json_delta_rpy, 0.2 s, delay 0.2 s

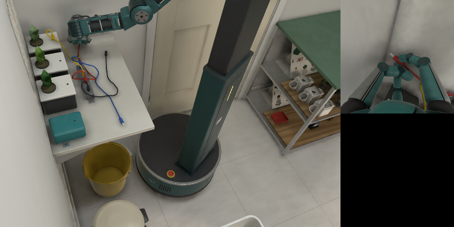R 527 243 27, 30 -22 -93, -69 63 -37, 19, tips 0 27 115, 11 7 150, -12 7 150. Base. Camera -451 998 1060, 30 -54 -79, -78 -61 12

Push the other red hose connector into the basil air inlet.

{"arm": {"position": {"x": -13.9, "y": -3.6, "z": 7.2}, "rotation": {"roll": 9.0, "pitch": -5.5, "yaw": -2.9}, "grip": 0.03}}
